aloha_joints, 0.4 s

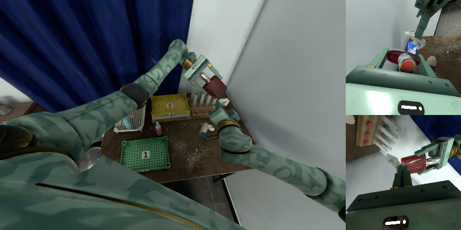R joints 57 29 -83 123 8 -88 -37, 499 -14 279, 92 31 -25, -10 78 61, 2. L joints 66 8 -24 49 132 -120 92, 576 39 314, -22 -87 -43, -52 48 -71, 76. Torso joints 359. Base. Head 24 53. Camera 127 30 638, 56 24 -80, 40 -92 0
[1.154, 0.136, -0.420, 0.854, 2.301, -2.099, 1.611, 0.69, 0.991, 0.500, -1.447, 2.146, 0.132, -1.532, -0.650, 0.02, 0.359, 0.000, 0.000, 0.000, 0.414, 0.918]

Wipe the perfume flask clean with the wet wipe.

[1.168, 0.128, -0.420, 0.835, 2.301, -2.122, 1.563, 0.60, 0.931, 0.550, -1.465, 2.181, 0.018, -1.561, -0.605, 0.02, 0.359, 0.000, 0.000, 0.000, 0.414, 0.918]
